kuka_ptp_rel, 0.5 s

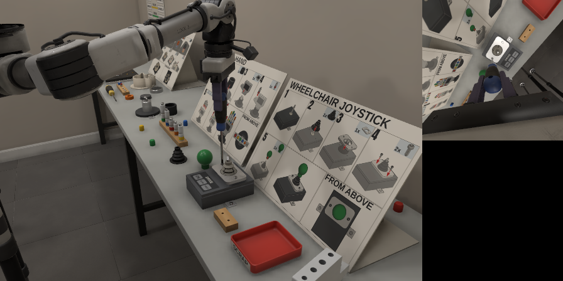R joints 83 99 -79 97 100 -99 -111, 666 -291 236, 0 0 -100, -81 -59 0, 31. Torso joints 654. Base. Camera 172 -987 541, 50 75 -43, 82 -57 -4

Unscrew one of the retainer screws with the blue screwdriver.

PTP_REL {A1 -0.41, A2 -1.87, A3 1.72, A4 0.11, A5 -1.86, A6 -1.89, A7 -49.33}
GRIP(22.4)
